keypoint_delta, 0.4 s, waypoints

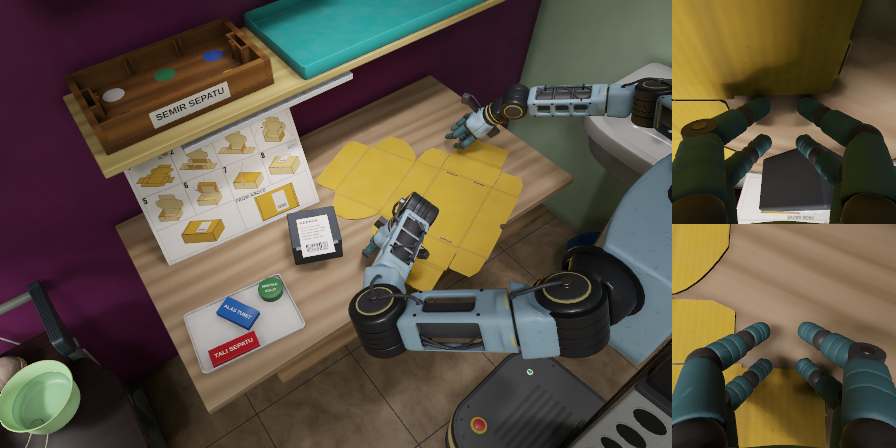R 295 1000 1114, -52 78 33, 53 0 85, 22, tips 19 -19 131, 19 19 131, -19 19 131, -19 -19 131. L 43 1003 720, -37 90 23, -53 0 -85, 21, tips 19 18 131, 19 -19 131, -19 -19 131, -19 19 131. Base. Camera 1786, -4 78 63, 100 5 0

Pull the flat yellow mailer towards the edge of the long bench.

R561499439508502524528502520i500500500m500500500r500500501 L491502500501500518519500514t500501501i500500500m500500500r500501500 B500500500
